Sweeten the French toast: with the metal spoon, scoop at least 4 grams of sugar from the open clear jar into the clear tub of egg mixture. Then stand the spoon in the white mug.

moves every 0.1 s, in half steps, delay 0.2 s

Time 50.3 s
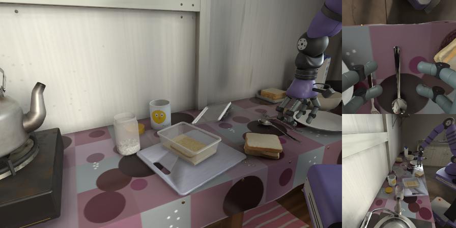C522 R603576413500600500409500458053t518464637i518533632m482533632r482467632e615448362

Rt500502502i500495499m500495499r500505499
Rt500499501i500500501m500500501r500500501
Rt500500499i500499500m500499500r500499500
R500500498t500503496i500497500m500497500r500503500
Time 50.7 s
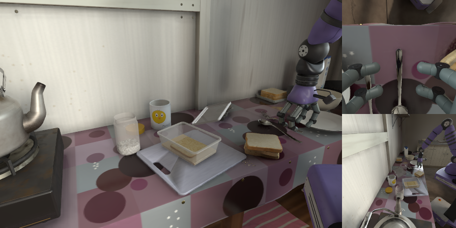C522 R603579413500600500410500457048t518467635i518531631m482531631r482470631e615449365

R500504498t500509496i500491499m500491499r500509499
R500508500500502500500t500512497i500494499m500494499r500510499
R500510500t500507499i500494499m500494499r500506499
R500510500t500503500i500495500m500495500r500505500
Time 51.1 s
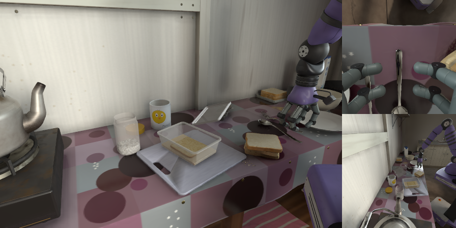C522 R604580413500600500410500457034t518475631i518525631m482525631r482476631e615450365

R500510498t500501500r500503500
R500510498r500502500
R500510500500502500500t500498500
R500508500t500501499i500495498m500495498r500504498
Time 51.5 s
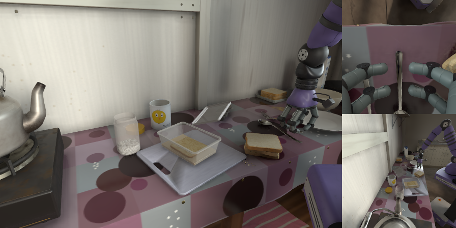C522 R604582413500600500409500458027t518478631i518521631m482521631r482480631e615450366

R500508500t500502500i500499500m500499500r500501500
R502510498t500502499i500498499m500498499r500502499
R502510500498502498500t500501501i500502501m500502501r500498501
R500510500
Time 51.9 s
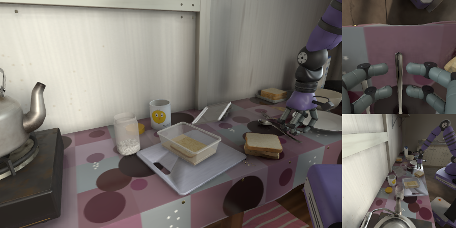C522 R604584413500600500409500458023t518479630i518518630m482518630r482482630e615452368

R500510500500500500500
R500510498
R500510498
R500510500
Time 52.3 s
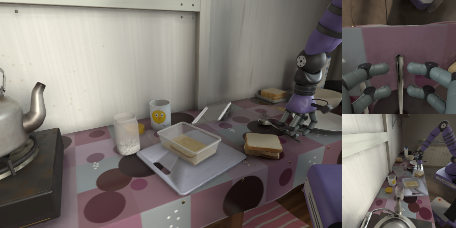C522 R604587413500600500409500459024t518480631i518519631m482519631r482480630e614453370

R500510500
R500510500
R500510500
R500510500
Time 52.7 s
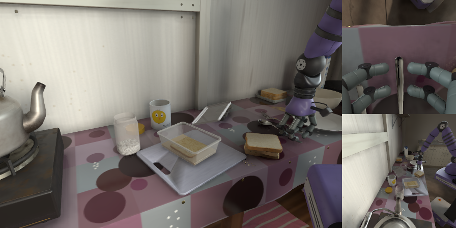C522 R604589413500600500409500459024t518480631i518519631m482519631r482480631e614454372

R500510500
R500510500
R500510500
R500500500
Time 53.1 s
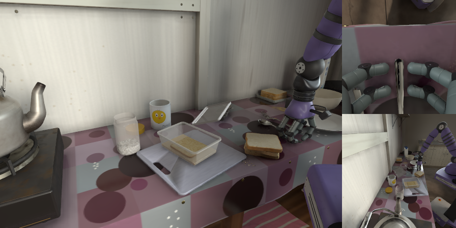C522 R604591413500600500409500459024t518480631i518519631m482519630r482480630e614456374

hold
hold
Rt500501500
hold
hold
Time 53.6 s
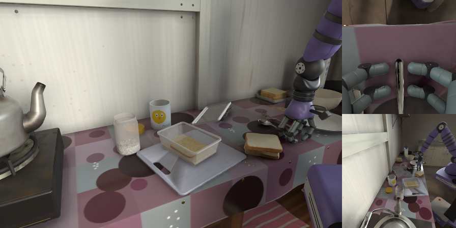C522 R604591413500600500409500459023t518480631i518520631m482520631r482480631e614456374

Rt500504500i500496500m500496500r500504500
R500504498t500505500i500495500m500495500r500505500
Ri500495500m500495500r500505500
Rt500503500i500495500m500495500r500505500
Rt500502500i500495500m500496500r500505500
Rt500502500i500495500m500496500r500505500
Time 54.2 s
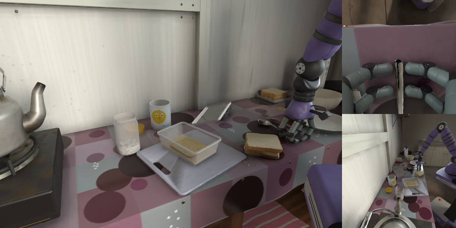C522 R604591412500600500409500459015t518485630i518515630m482515630r482484630e614456374

R500502500t500503500i500496500m500496500r500504500
Rt500503501i500496501m500501501r500499501
Rt500499500i500499500m500499500r500501500
Rt500501498i500495497m500496497r500505497
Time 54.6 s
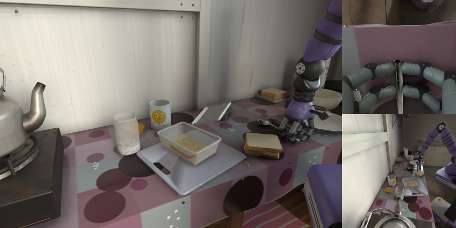C522 R604591412500600500409500459007t518488631i518511631m482512630r482488630e614456374

Rt500502498m500494497r500506497
hold
Rm500497499
hold
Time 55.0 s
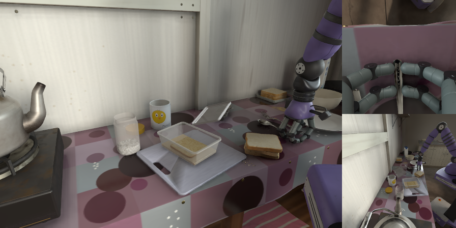C522 R604591412500600500409500459007t518487630i518510630m482511630r482489630e614456374

hold
R500498500
R500494500
R500488500
R500480500
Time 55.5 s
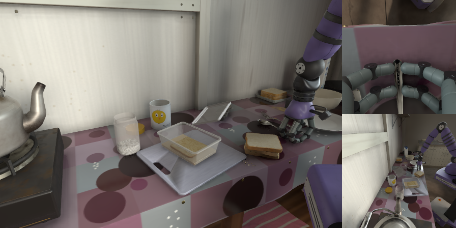C522 R604591412500600500409500459007t518487630i518511630m482511630r482489630e614456374

R500470500r500504498
R500458500i500495497
R500442500
R500434500
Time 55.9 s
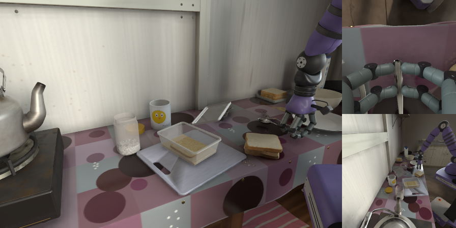C522 R604584412500600500409500459007t518487630i518511630m482511630r482490630e615452369

R500444500
R500460500
R500480500
hold
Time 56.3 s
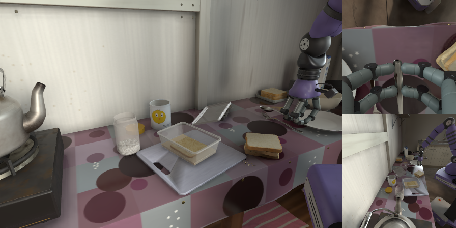C522 R604573412500600500409500459007t518487630i518511630m482511630r482490630e615447361

hold
R488494498500508500500
R470486495498516500500
R446476492496526500500
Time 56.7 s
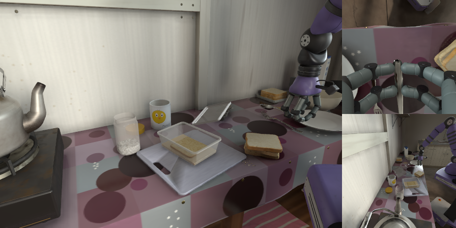C522 R603571412500600500408500461007t518487630i518511630m482511630r482490630e615446359

R428468489494538500500
R416462485492544500500
R410460485492548500500
R408460485492550500500
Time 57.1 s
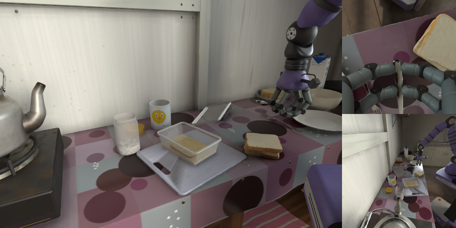C522 R590566410500600496402500483007t518487630i518511630m482511630r482490630e610445357

R408460485492548502500
R410460487490544504500
R410460489488540504500
R410460491486534505500
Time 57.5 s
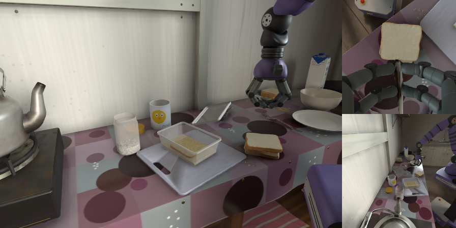C522 R570557407498599490402500519007t518487630i518511630m482511630r482490630e602444354

R410458493486532507500
R412458493486532507500
R412458491484530507500
R412460491484530509500
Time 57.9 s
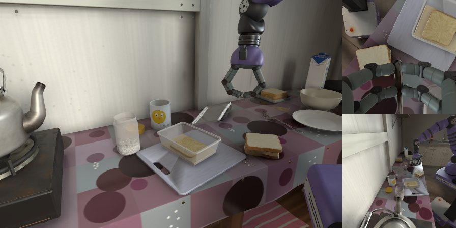C522 R550547404490598481411500545007t518487630i518511630m482511630r482490630e597445356

R410462493486530511500
R408466495485528513500
R408468495483526515500
R408470497483526517500
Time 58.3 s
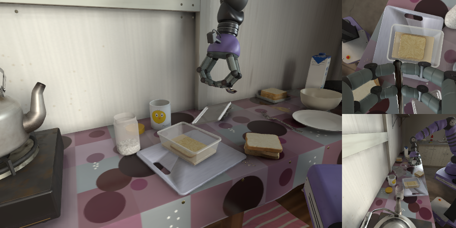C522 R529539402478594473424501565007t518487630i518511630m482511630r482490630e592448359

R408472497485526517500e476516513
R408472497485526519500e474514511
R406472497485526519500
R408474499487524520500
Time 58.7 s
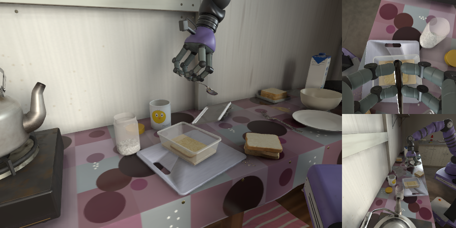C522 R505531401458585467440501580007t518487630i518511630m482511630r482490630e585452363

R406476499487522522500
R406478499489522524500
R406480501491522526500
R406478499491522526500
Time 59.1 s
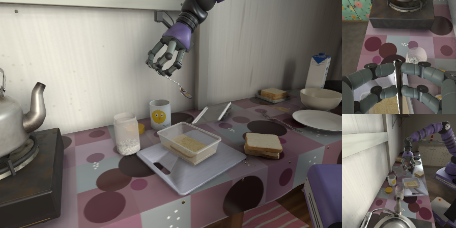C522 R483525400440573468455502589007t518487630i518511630m482511630r482490630e580457367

R406480499491522526500
R410480501491520526500
R418482501493518522500
R440488500495514516500
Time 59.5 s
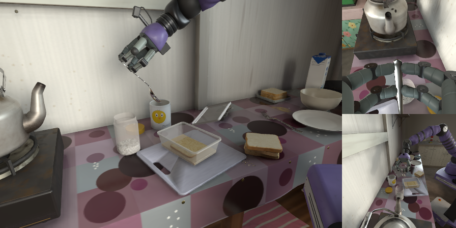C522 R464521400424560474468502595007t518487630i518511630m482511630r482490630e576460369

R462492499498510512500
R482494499i500494496r500503498
R496498500
R502500500500500500500
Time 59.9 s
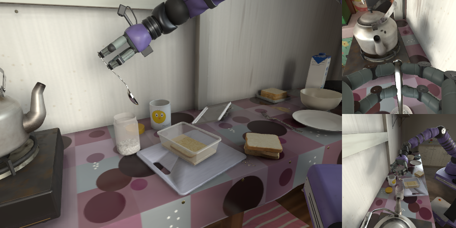C522 R452518401416550479477502597007t518487630i518511630m482511630r482490630e572464371

R502500500
R500500500500500502500
R496506502496500506500
R492514506490500512500
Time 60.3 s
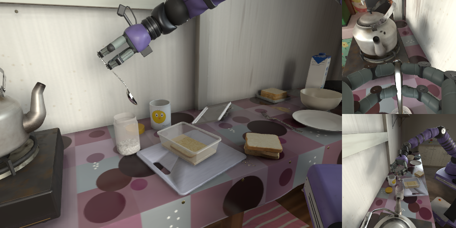C522 R452518401416550479477502597007t518487630i518510630m482510630r482489630e572464371

R492528510485500519500
R494538508483500527500
R506550508485500531500
R516560509489500530500e535574569
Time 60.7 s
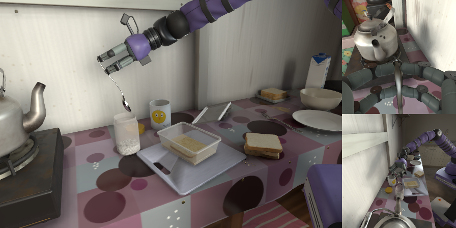C522 R450523402411538475476508597007t518487630i518510630m482510630r482489630e574469377

R516568507493500524500e526574557
R510572502495500518500
R508566500496500512500
R506556500498500508500
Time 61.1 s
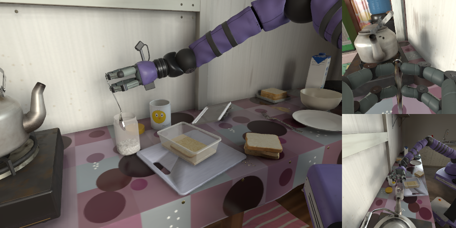C522 R452536403405517473475511596007t518487630i518510630m482510630r482489630e580485392

R504542500500500502500
R500532500502500494500
R496520498505500484500
R494514498507500476500
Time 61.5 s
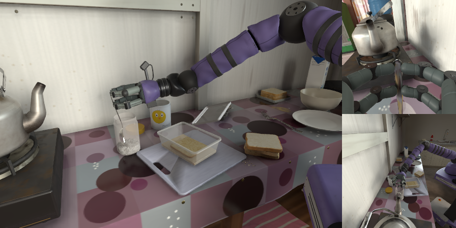C522 R453547403405513473474511596007t518487630i518510630m482510630r482489630e581497398

R492510496509500472500
R490508494507500472500
R488508492507500472500
R488506490509498472500
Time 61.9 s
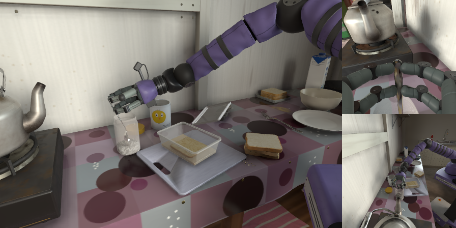C522 R452551403408531474476510597007t518487630i518510630m482510630r482489630e576491393

R486498487511498472500
R482488487511500476500
R476484493507502476500
R470486499505504474500
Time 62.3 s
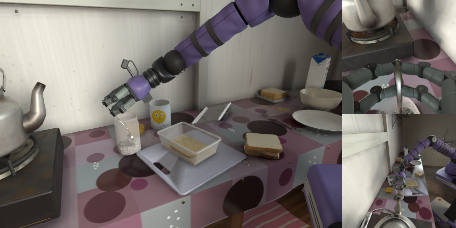C522 R448552400418552477477508597007t518487630i518510630m482510630r482489630e565480380

R468488495505502472500m500498500r500504498
R472492491507500474500
R474496489511500474500
R476498487511498474500
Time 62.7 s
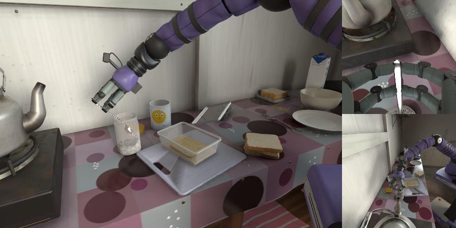C522 R442550399430568480480508598007t518487630i518510630m482510630r482489631e552480369

R474492489507498478500
R474484495505502484500
R478470495504502488500
R482460491504498488500
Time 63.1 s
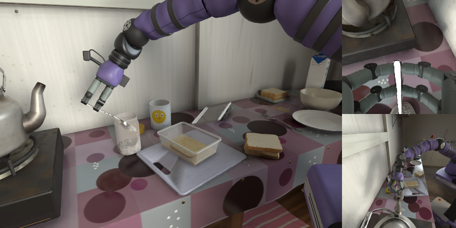C522 R438549398441579484480505598007t518487630i518510630m482510630r482489631e544484363

R489462484509494486500
R495470474513488486500
R501476462514480489500
R507486462512478490500
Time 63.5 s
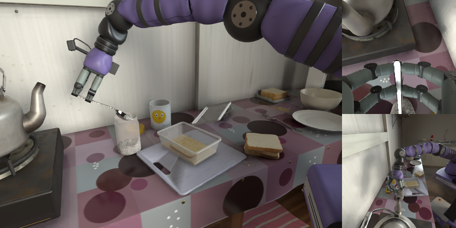C522 R435542395450585487477502597007t518487630i518510630m482510630r482489631e538492360

R523492467508482492500
R541496473506486492500
R557496480502492494500
R565502486498496496500
